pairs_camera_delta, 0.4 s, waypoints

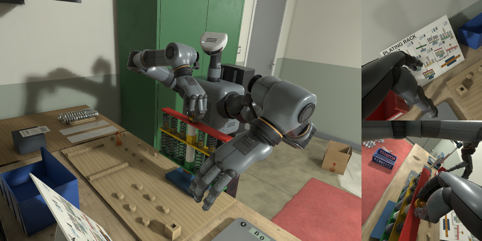R 47 -18 824, -7 92 38, 56 35 -75, 21, tips 16 27 123, 25 64 125, 6 66 124, -13 40 62. L 78 134 514, -22 81 55, 80 -18 58, 96, tips 17 13 122, 29 -106 123, 6 -107 125, -18 -107 121. Camera 1486, 6 -92 -38

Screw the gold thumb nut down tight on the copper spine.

R: position x=+0 y=+1 z=-2 rotation rx=-3.1 ry=+40.5 rz=+16.5 grip=-15 thumb thumb_x=+4 thumb_y=+22 thumb_z=-6 index index_x=-1 index_y=-12 index_z=-4 middle middle_x=+0 middle_y=-11 middle_z=-4 ring ring_x=+0 ring_y=+1 ring_z=-4 | L: position x=+0 y=+1 z=-1
